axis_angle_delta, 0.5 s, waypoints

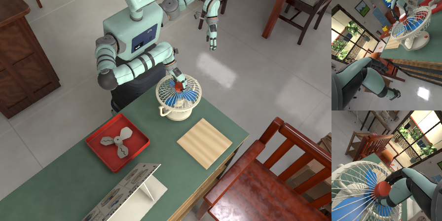R 490 -89 209, 1 0 -100, 100 -2 1, 37, tips 12 14 104, 18 63 106, 2 63 105. L 411 232 221, 0 0 -100, -86 52 0, 58, tips 13 -4 105, 17 -75 106, 3 -75 105. Base. Camera 1000 -688 1230, -38 37 -85, 69 72 1

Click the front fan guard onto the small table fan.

right position: -0.1 0.0 0.1; rotation: -0.44 0.79 -0.42 0.6; gripper: 2.2; thumb: 0.4 3.0 -0.9; index: -0.1 -2.0 -0.5; middle: 0.1 -1.2 -0.3
left position: 0.1 0.1 0.0; gripper: 5.8; thumb: 0.1 0.0 0.0; index: 0.0 0.0 0.0; middle: 0.0 0.0 0.0
base: 0.0 0.0 0.0
